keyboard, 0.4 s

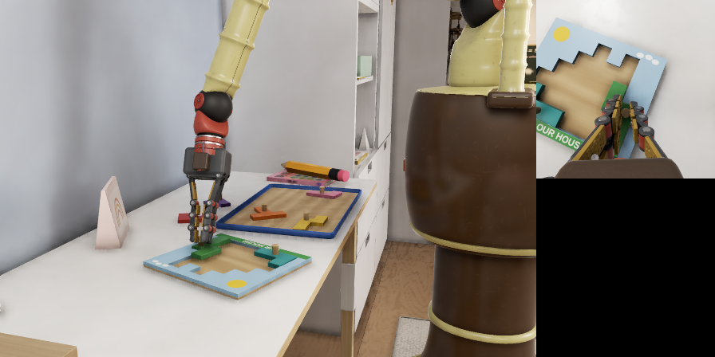R -144 355 1083, -9 92 -38, -97 0 24, 13. Camera 400, 0 22 98, 100 1 0

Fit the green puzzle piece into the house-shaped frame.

> f2 x6
